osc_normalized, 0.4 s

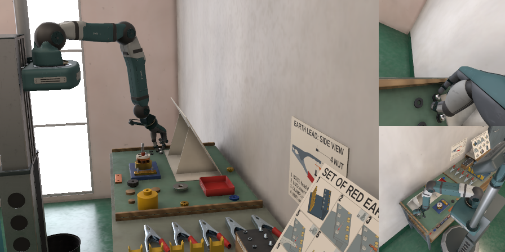R 497 298 28, 6 -7 -100, 76 65 0, 14, tips 15 26 125, 15 67 125, 6 44 74. Base. Camera 236 -1801 685, 18 95 -25, 98 -19 -1

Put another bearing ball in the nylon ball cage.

[0.000, 0.000, 0.000, 0.000, 0.000, 0.000, 1.00, 0.000, 0.049, 0.001, 0.001, -0.041, 0.001, 0.000, 0.000, 0.000, 0.000, 0.000, 0.000]
